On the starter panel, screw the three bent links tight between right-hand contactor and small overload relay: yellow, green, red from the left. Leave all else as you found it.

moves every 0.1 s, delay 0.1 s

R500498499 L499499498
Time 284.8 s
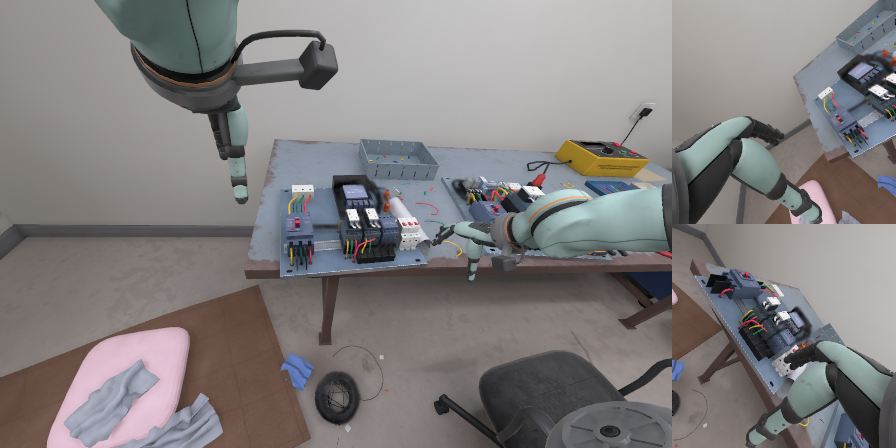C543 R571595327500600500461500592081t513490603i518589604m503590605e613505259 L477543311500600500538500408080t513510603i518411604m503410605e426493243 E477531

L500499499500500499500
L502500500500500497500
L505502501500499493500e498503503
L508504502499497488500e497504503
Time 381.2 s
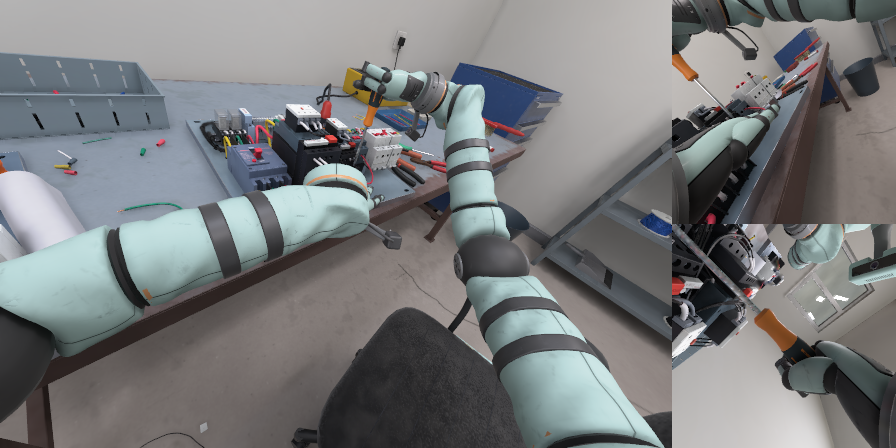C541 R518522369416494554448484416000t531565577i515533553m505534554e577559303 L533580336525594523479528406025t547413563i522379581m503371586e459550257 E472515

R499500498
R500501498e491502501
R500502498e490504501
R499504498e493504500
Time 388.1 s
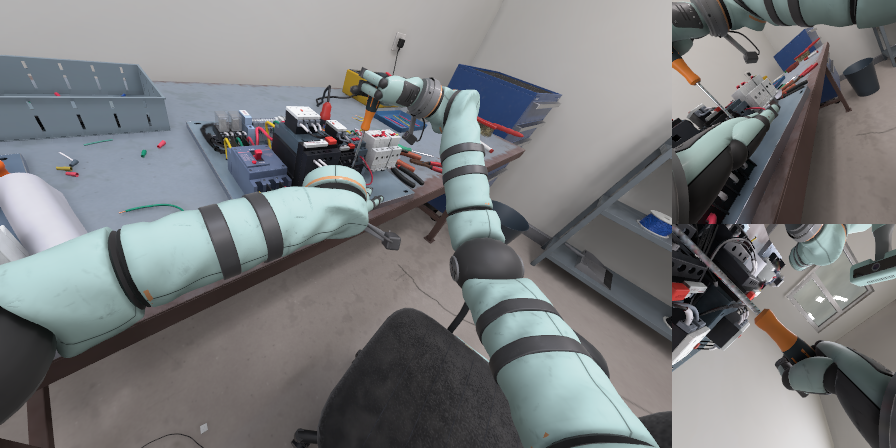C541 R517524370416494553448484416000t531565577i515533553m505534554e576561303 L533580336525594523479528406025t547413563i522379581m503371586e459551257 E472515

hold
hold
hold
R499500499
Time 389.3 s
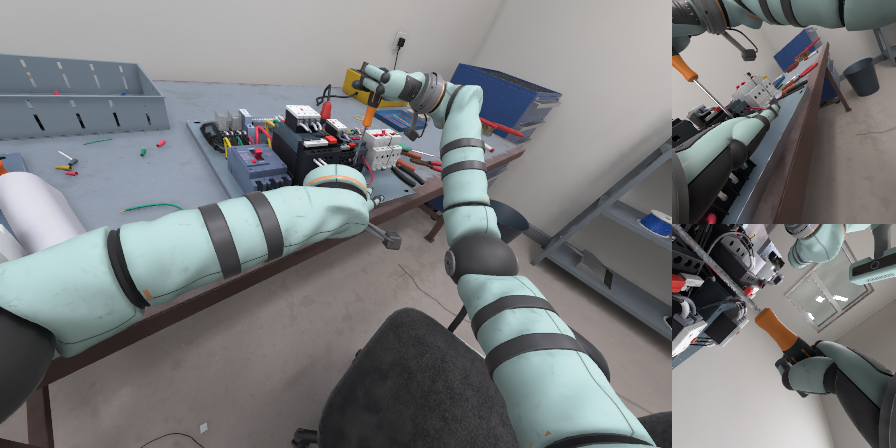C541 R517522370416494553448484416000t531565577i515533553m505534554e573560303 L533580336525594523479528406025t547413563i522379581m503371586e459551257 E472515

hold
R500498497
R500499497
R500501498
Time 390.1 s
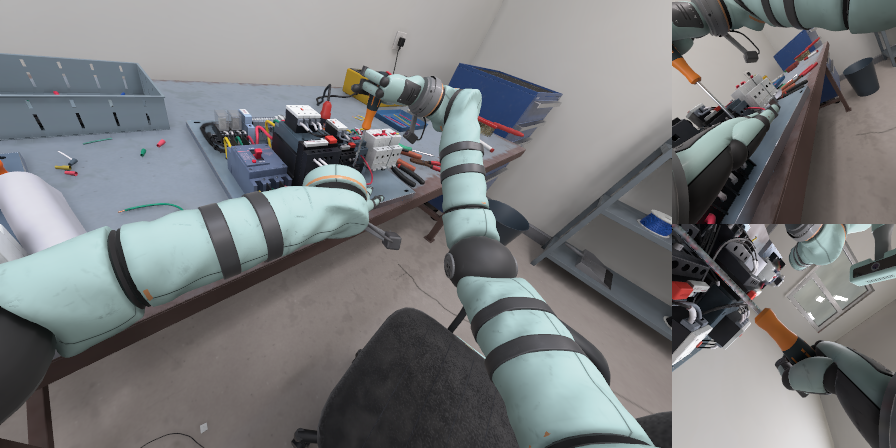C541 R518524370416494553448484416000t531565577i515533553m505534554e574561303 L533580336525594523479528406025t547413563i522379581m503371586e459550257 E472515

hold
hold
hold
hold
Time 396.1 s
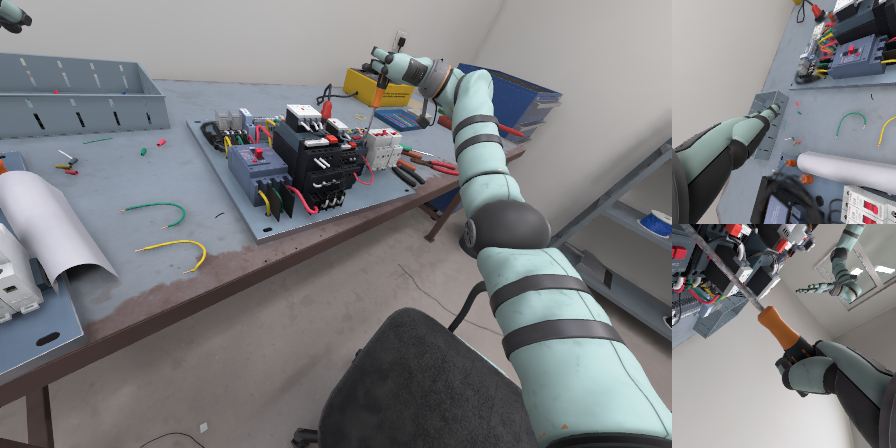C541 R525518390434496575426485434000t531566577i515533553m506534554e573545304 L428526297484598489522493403025t547413563i522379581m503371586e403513222 E472515

L453490492497496507500
L477494495499498504500
hold
L501498499
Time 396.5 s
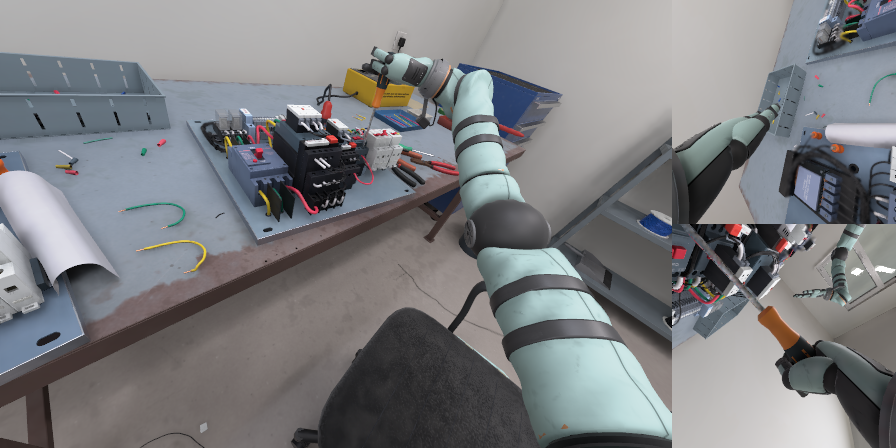C541 R525518390434496575426485434000t531566577i515533553m506534554e573545304 L412523295478596485527491404025t547413563i522379581m503371586e401513219 E472515

hold
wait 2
L501499499
R500498496
L501499499
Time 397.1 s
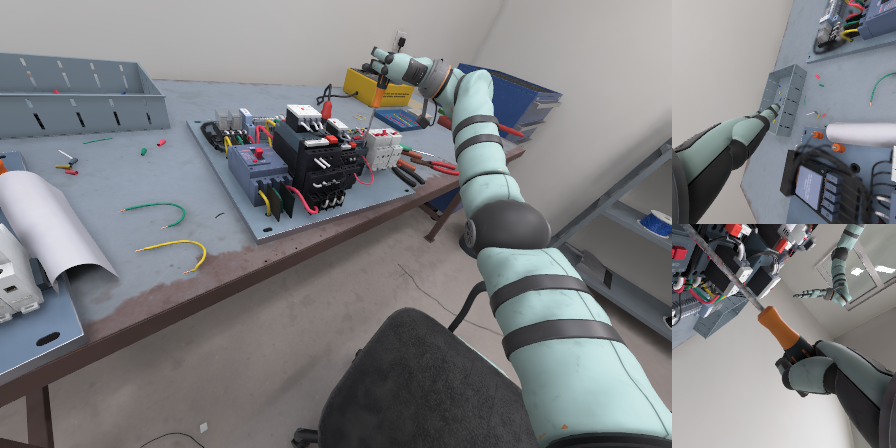C541 R525518390434496575426485434000t531566577i515533553m506534554e573545304 L412523295477596485527491404025t547413563i522379581m503371586e401513219 E472515

hold
hold
R501499496503500500500
R502499495505500500500
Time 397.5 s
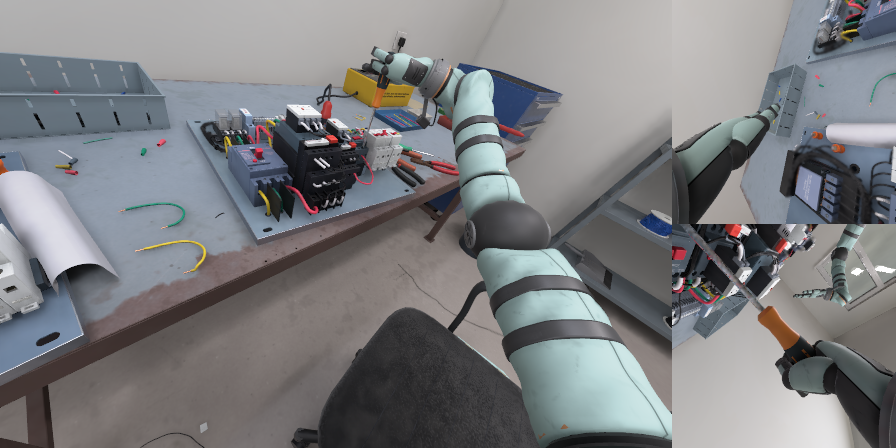C541 R525518390434494575426486434000t531566577i515533553m506534554e574545304 L413523295477596485527491404025t547413563i522379581m503371586e402513219 E472515

R502498495
hold
hold
hold
R499500497
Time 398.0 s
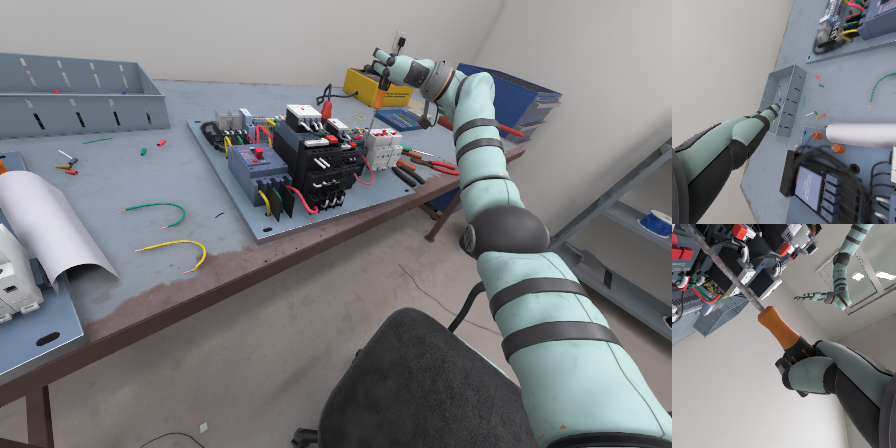C541 R526518389434492575426487433000t531566577i515533553m506534554e574547304 L413523295477596485527491404025t547413563i522379581m503371586e402513219 E472515

R498501498
R498501498
R499501497
R500503496
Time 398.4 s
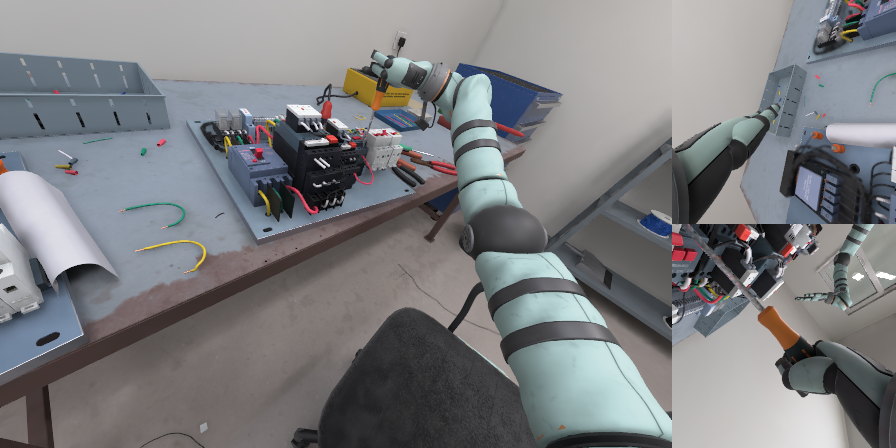C541 R525519389434493575426487433000t531566577i515533553m506534554e574547304 L413523295477596485527491404025t547413563i522379581m503371586e402513219 E472515

R500503497
R500502497
hold
L500499500
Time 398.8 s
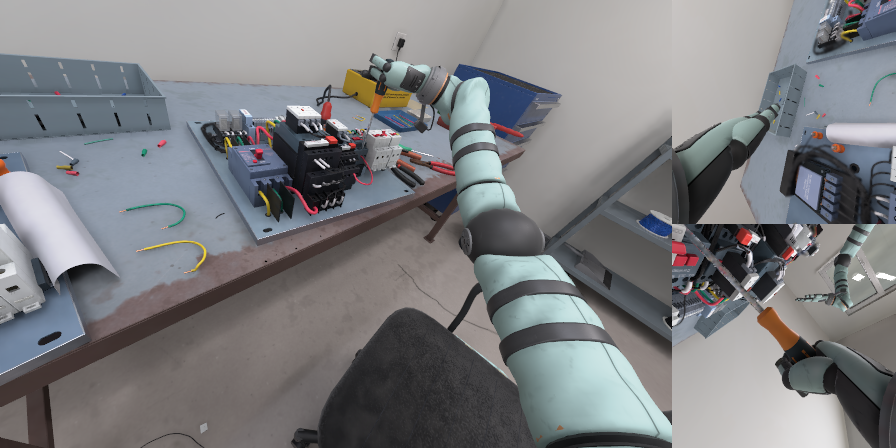C541 R525520389434492574427488433000t531566577i515533553m506534554e574548305 L412523295477596485527492404025t547413563i522379581m503371586e402513220 E472515

hold
R502502499500502501500
R505502501500513501500
R509501503500524500500
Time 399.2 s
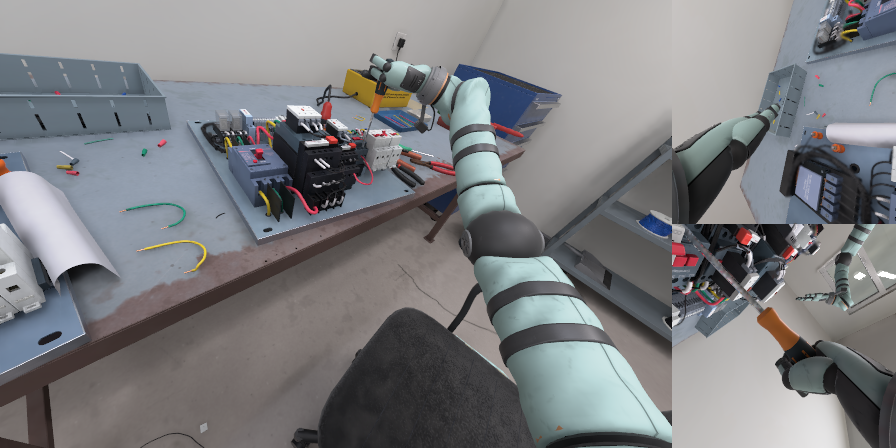C541 R526520390440493580421487439000t531566577i515533553m506534554e578553304 L412523295478596485527491404025t547413563i522379581m503371586e402513220 E472515

R510501502501529500500
R510501501501527501500e531518488
R509500499501525501500
R508501498501524500500
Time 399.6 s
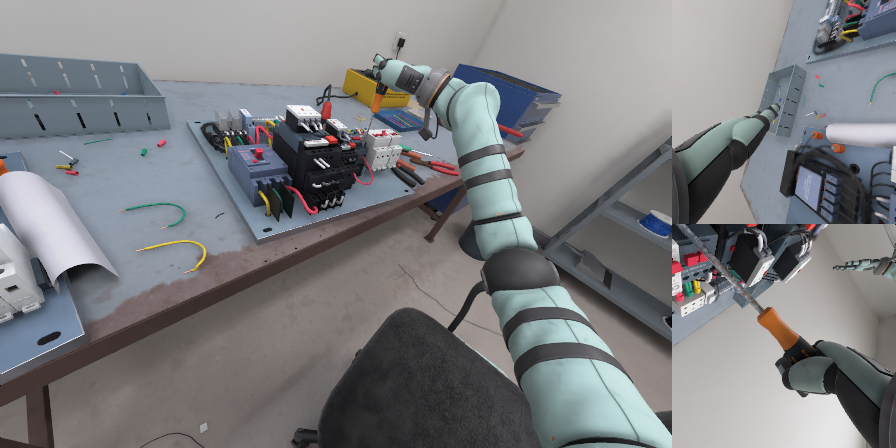C541 R531520392476494597404488475000t531566577i515533553m506534554e592560299 L412523295477596485527491404025t547413563i522379581m503371586e401513220 E472515

R506501497502522500500
R504501496502522500500e494515500
R506501496501526500500e468540506
R511501498501531501500e455542507
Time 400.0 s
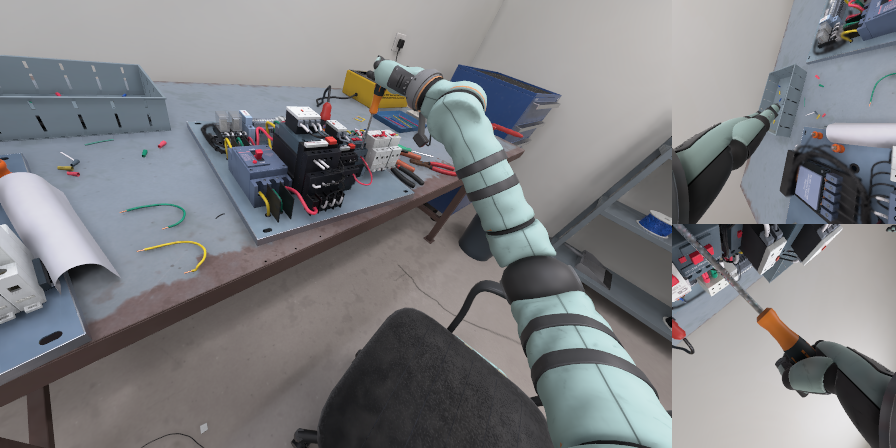C541 R535520391510492599401489509000t531566577i515533553m506534554e591564299 L412523295477596485528491404025t547413563i522379581m503371586e401513220 E472515

R513501496501536501500
R514501492501543501500
R513501488501548501500
R510501485501549500500
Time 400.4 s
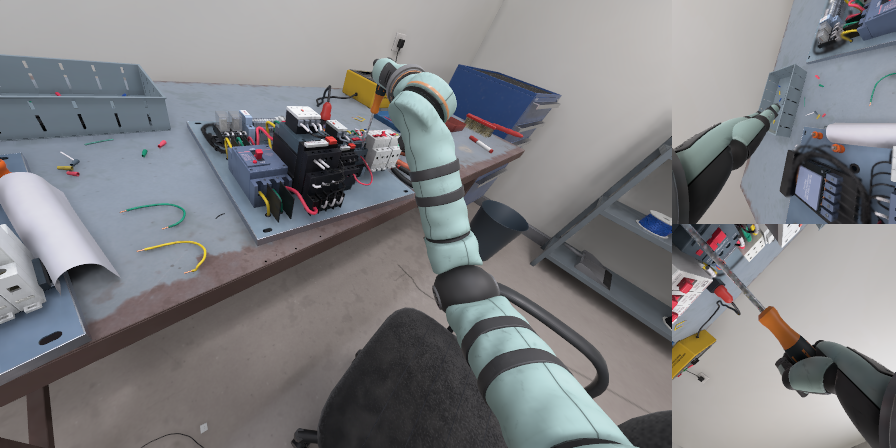C541 R543521388564493577423488563000t531566577i515533553m506534554e567574301 L412523295477596485528491404025t547413563i522379581m503371586e402513220 E472515

R507501483501549499500
R505501482501549499500
R501500485502539499500
R499500491502519498500
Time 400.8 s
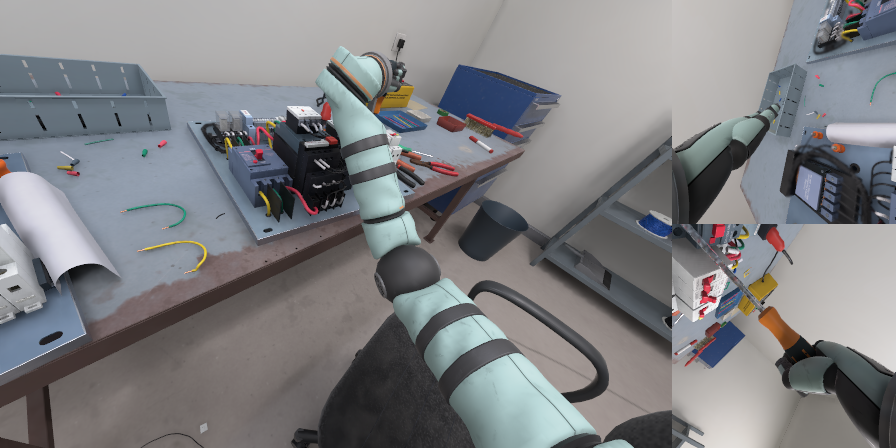C541 R547521380598493521478487597000t531566577i515533553m506534554e544566301 L412523295477596485528491404025t547413563i522379581m503371586e402513220 E472515

hold
R501500499500501499500
hold
hold
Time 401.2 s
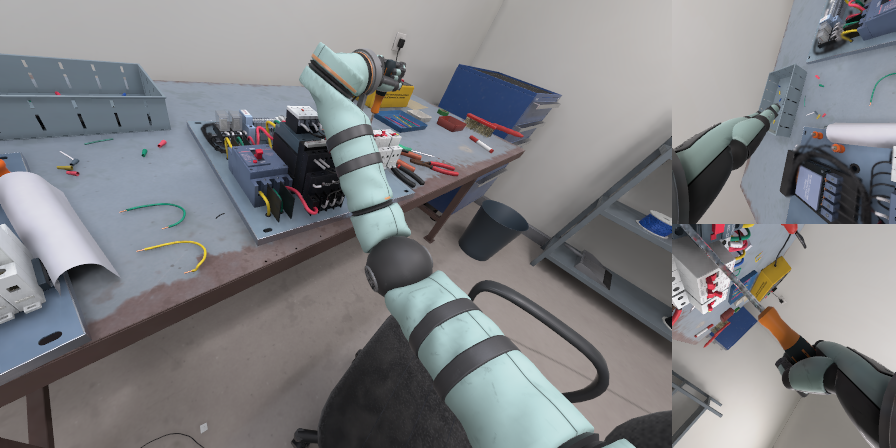C541 R546520379598492517482487598000t531566577i515533553m506534554e543565300 L412523295477596485527492404025t547413563i522379581m503371586e402513220 E472515

R501497499
R502494500500497499500
R501495506500481500500
R499497512500463500500e541525502
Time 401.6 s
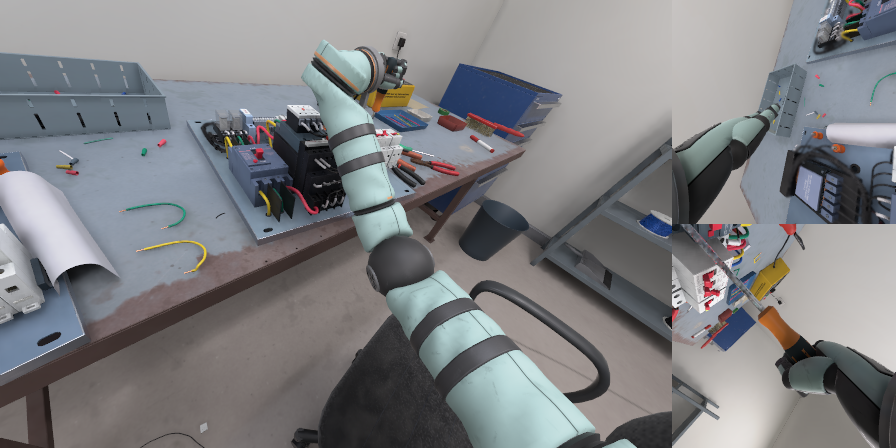C541 R546519381596492528471487595000t531566577i515533553m506534554e547567300 L412523295478596485527491404025t547413563i522379581m503371586e402513219 E472515

R497498513500455499500e553523501
R494498513500453499500e557515499
R490497511500452500500e560503498
R487498509500452500500
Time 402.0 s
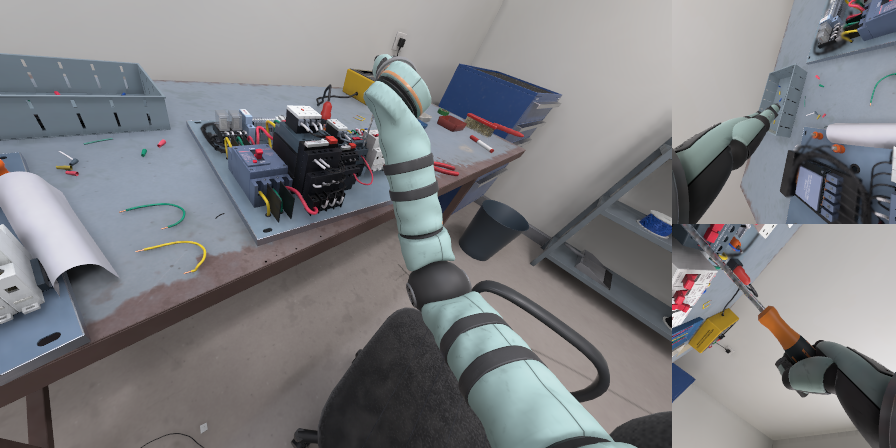C541 R541519389556492583417488555000t531566577i515533553m506534554e570574300 L412523295477596485527492404025t547413563i522379581m503371586e402513219 E472515

R488497505500458500500
R490498502500464500500
R490499501499467500500e542465494
R494499501499470501500e521475497
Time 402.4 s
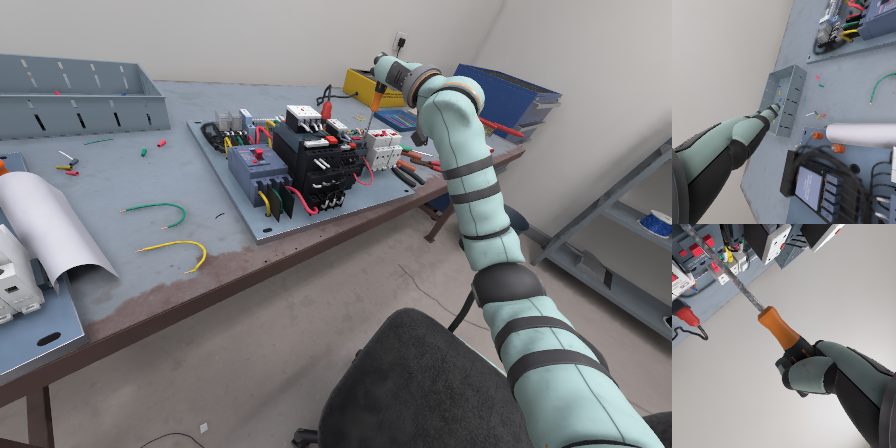C541 R534520391503492600401489502000t531566577i515533553m506534554e592563298 L412523295477596485527492404025t547413563i522379581m503371586e401513219 E472515

R495497500499473501500e492495504
R492497499500473501500e472504510
R489498497500471501500
R490497495500471500500
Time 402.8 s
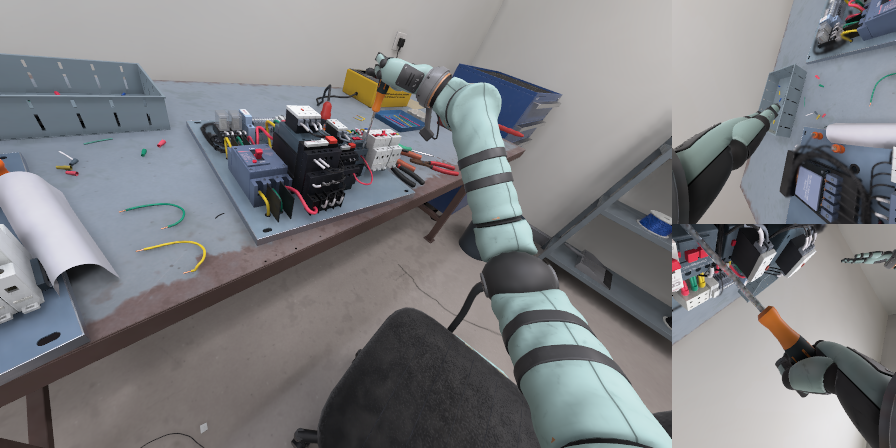C541 R530520391463493593408487462000t531566577i515533553m506534554e586561301 L412523295477596485527491404025t547413563i522379581m503371586e402513219 E472515

R491496494500471500500
R491497493500475500500
R493498494500486500500
R497499496
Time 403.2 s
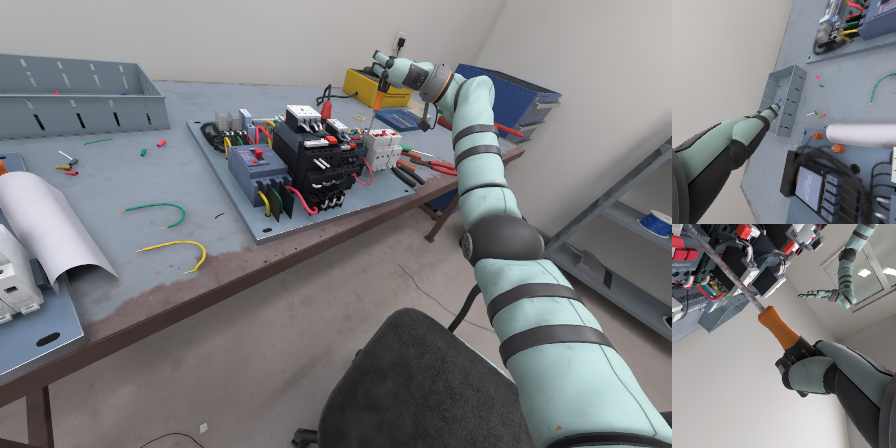C541 R525519389434491575426487434000t531566577i515533553m506534554e574548304 L412523295477596485527491404025t547413563i522379581m503371586e402513219 E472515

hold
hold
hold
R500499497
R501500498500500500500
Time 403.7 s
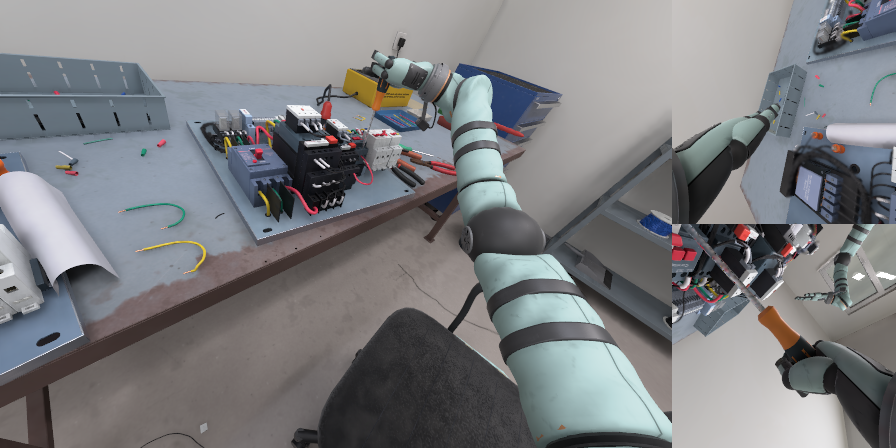C541 R525519389434492575426487434000t531566577i515533553m506534554e574548304 L412523295477596485527491404025t547413563i522379581m503371586e402513219 E472515

R501502498
R500503497
hold
hold
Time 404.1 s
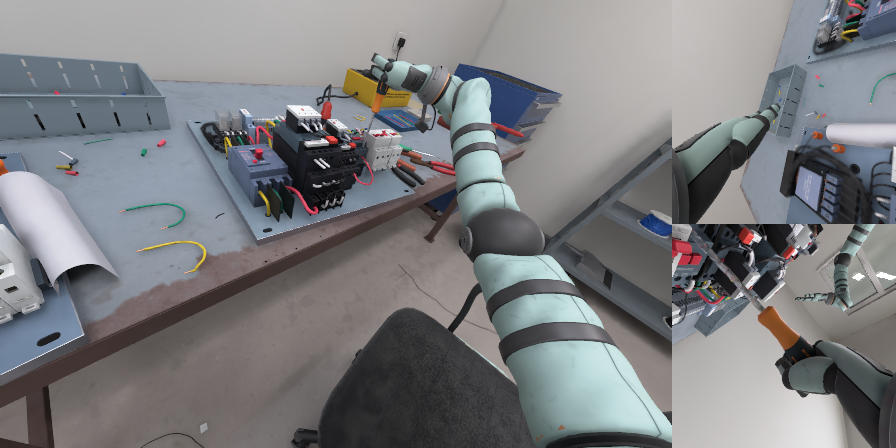C541 R526520390434492575426487434000t531566577i515533553m506534554e574548305 L412523295477596485527491404025t547413563i522379581m503371586e402513219 E472515

hold
R504500500500512500500
R508501502500523500500
R510500501500527500500
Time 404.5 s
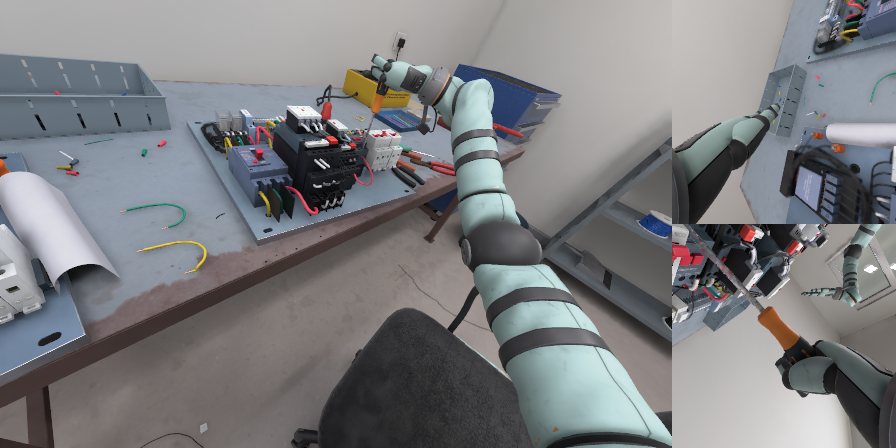C541 R528520391447493585416488447000t531566577i515533553m506534554e580557303 L412523295477596485527491404025t547413563i522379581m503371586e402513219 E472515

R510500500501527500500
R508500499501525500500
R508500498501525500500e530494490
R508500498501524500500
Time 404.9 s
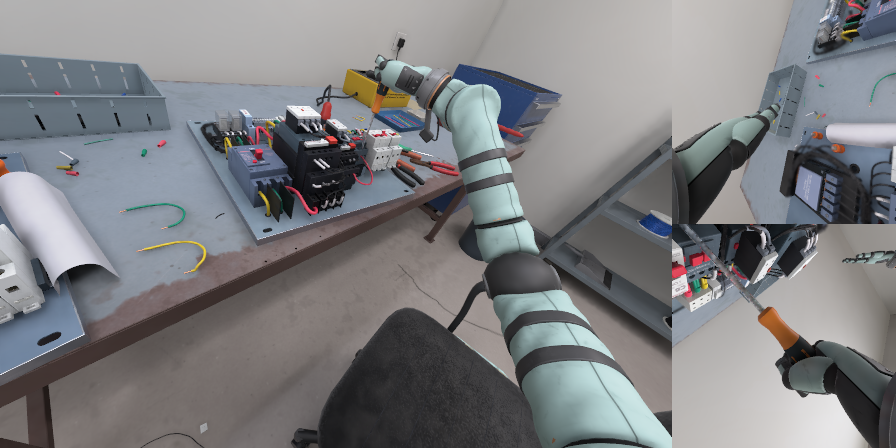C541 R533520392484493598402488483000t531566577i515533553m506534554e594560298 L412523295477596485527491404025t547413563i522379581m503371586e402513220 E472515

R505500495502523500500e499511499
R505500495502526500500e467538505
R510500497501531501500e452542507
R513500495501536501500e444534505
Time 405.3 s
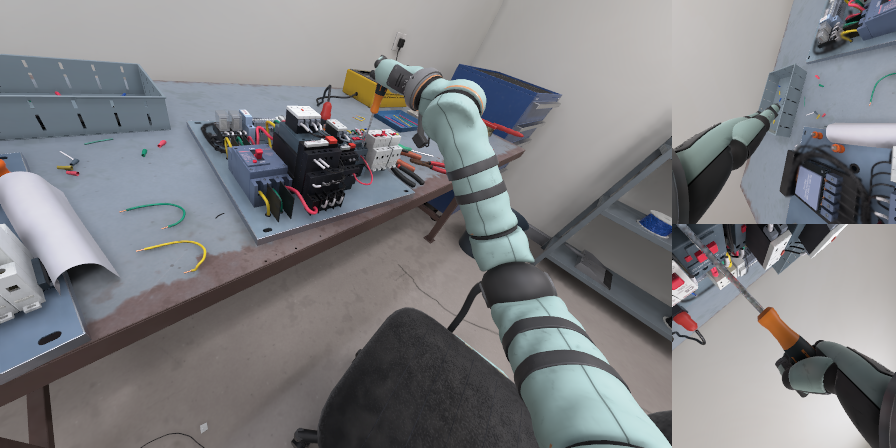C541 R537520391522492597403489521000t531566577i515533553m506534554e586569299 L412523295477596485527491404025t547413563i522379581m503371586e401513220 E472515

R513500491501543501500e435525504
R512501488501548501500
R510501485501549500500
R507500483501548499500
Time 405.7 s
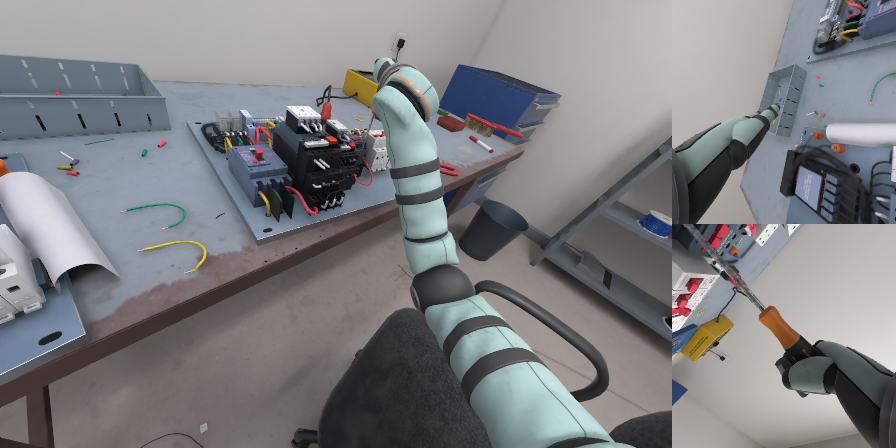C541 R545521386577493564436488576000t531566577i515533553m506534554e559575301 L412523295477596485528491404025t547413563i522379581m503371586e402513220 E472515

R504500482501549499500
R501500484501538498500
R498499490501519498500
hold
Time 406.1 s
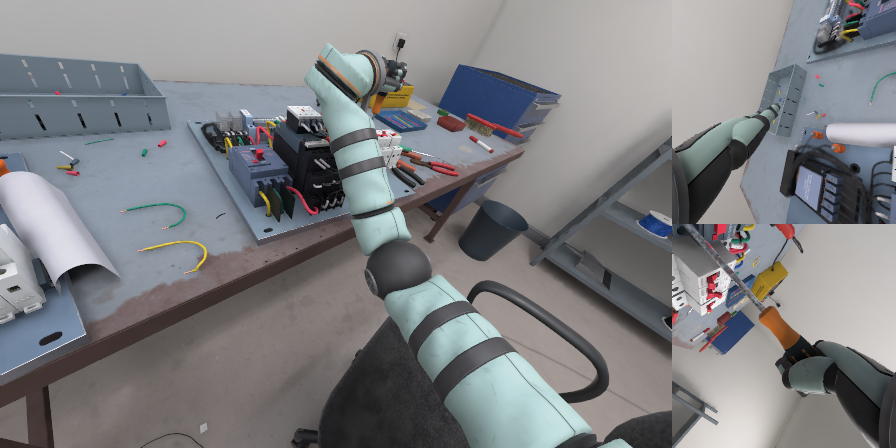C541 R547520379598493517482487598000t531566577i515533553m506534554e542566300 L412523295478596485527491404025t547413563i522379581m503371586e402513220 E472515

hold
hold
R500496499
R500494500500497499500
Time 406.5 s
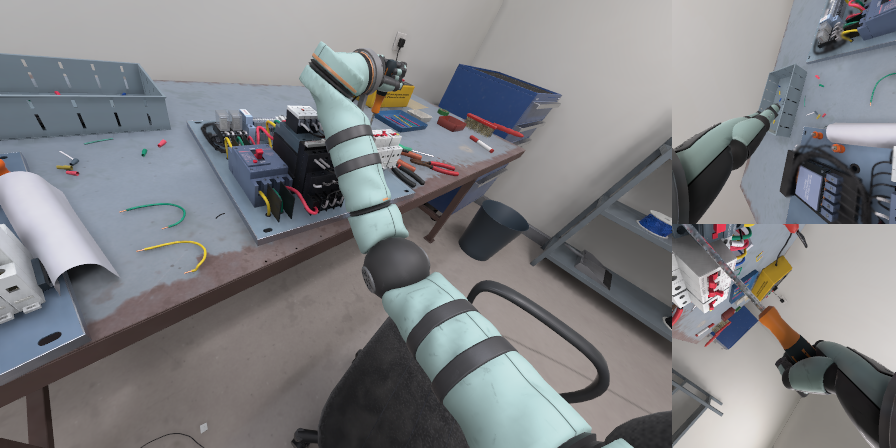C541 R547520379598492516483487598000t531566577i515533553m506534554e542565300 L412523295477596485527491404025t547413563i522379581m503371586e402513219 E472515

R500495506500480500500
R500497512500462500500e540526502
R498498513500455500500e551525501
R494498513500453499500e555516500
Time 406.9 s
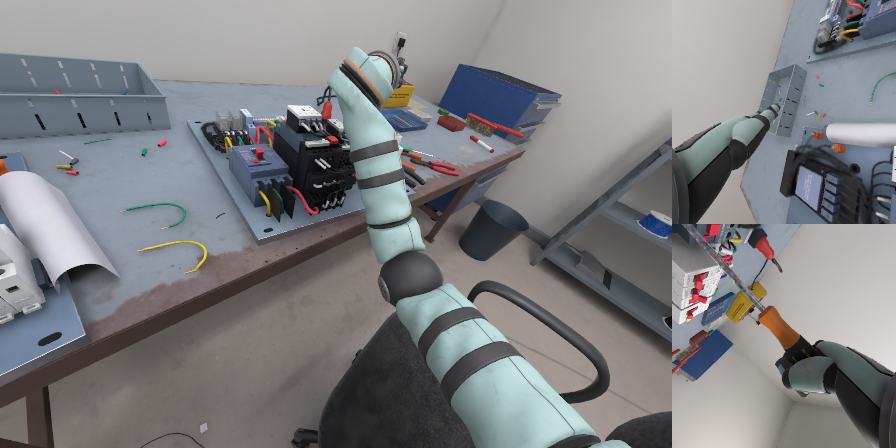C541 R545519385581492558441488580000t531566577i515533553m506534554e556574300 L412523295477596485527492404025t547413563i522379581m503371586e402513219 E472515

R490497512501452499500e560505499
R488497509500453500500
R489497505500457500500
R490498502500463500500
